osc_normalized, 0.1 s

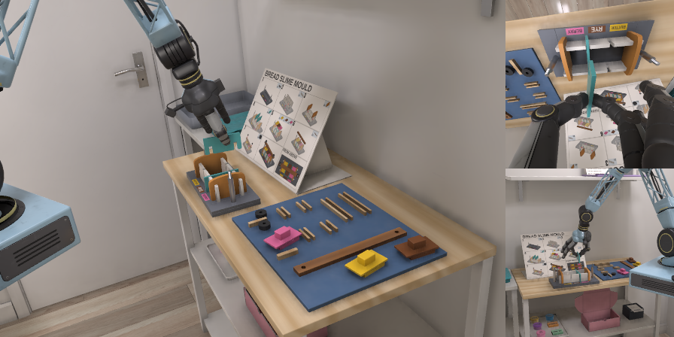R 697 -41 179, 32 -15 -94, 64 77 10, 0, tips 0 -12 175, 30 95 176, 0 10 177, -30 95 176. Camera -215 -858 633, 71 57 -42, 58 -81 -11

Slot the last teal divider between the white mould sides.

[0.024, 0.069, -0.030, 0.000, -0.007, 0.052, 1.00, 0.000, 0.000, 0.000, 0.000, 0.000, 0.000, 0.000, 0.000, 0.000, 0.000, 0.000, 0.000]
